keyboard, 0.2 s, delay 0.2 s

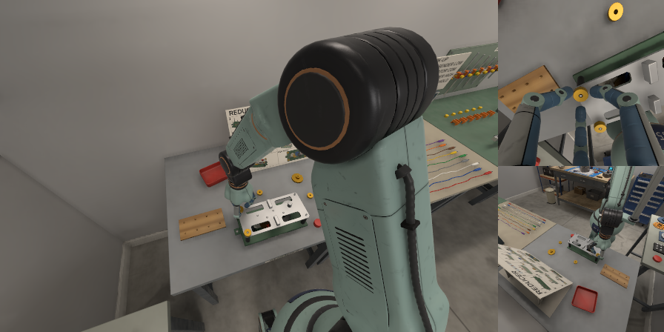R -32 618 338, 0 100 -1, 78 0 -62, 31, tips 0 -23 147, 21 12 147, -21 12 147. Base. Camera 715, 0 76 65, 100 0 0

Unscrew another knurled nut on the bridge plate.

> f1 x24 thumb 0 -1 -1 index -1 -1 0 middle 1 -1 0
